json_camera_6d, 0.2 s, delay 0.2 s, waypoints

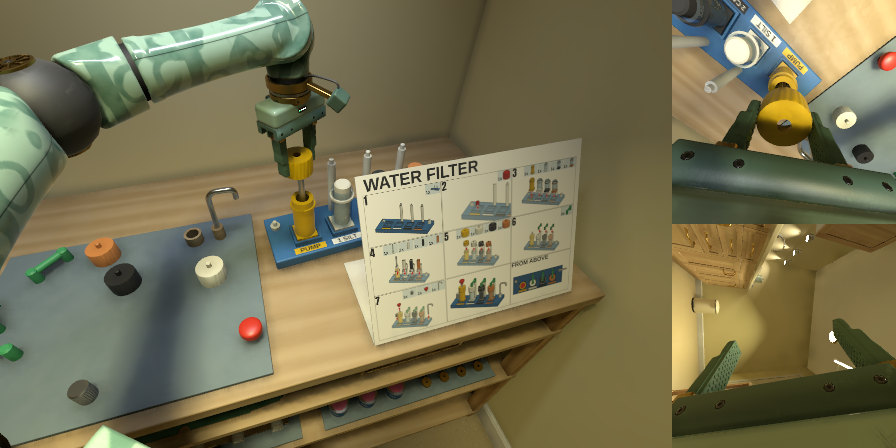R 113 747 218, -77 20 -61, 45 -51 -73, 110. L -71 -114 591, 0 70 71, -64 54 -54, 55. Base. Camera 1426, 0 -71 -71
{"right": {"position": [0.113, 0.747, 0.218], "rotation": [0.455, 0.837, -0.305, 0.448, -0.511, -0.734], "gripper": 0.110}, "left": {"position": [-0.071, -0.114, 0.591], "rotation": [0.764, 0.461, -0.451, -0.645, 0.543, -0.538], "gripper": 0.055}, "base": [0.000, 0.000, 0.000]}

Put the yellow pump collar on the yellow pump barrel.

{"right": {"position": [0.113, 0.747, 0.218], "rotation": [0.454, 0.840, -0.297, 0.455, -0.505, -0.734], "gripper": 0.110}, "left": {"position": [-0.071, -0.108, 0.597], "rotation": [0.761, 0.463, -0.454, -0.648, 0.543, -0.534], "gripper": 0.046}, "base": [0.000, 0.000, 0.000]}
